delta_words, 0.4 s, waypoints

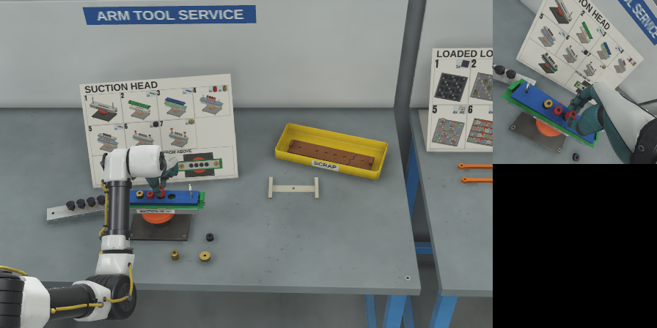R -287 1239 1178, 0 100 -1, 5 1 100, 11, tips 15 32 124, 24 57 126, 7 60 125, -10 43 56, -22 42 51. Base. Camera 1379, -3 70 71, 100 5 0

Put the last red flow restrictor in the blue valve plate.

R right 1 near 1 close 11t502512497i499494498m500494498r500500500l501500500 B500500500
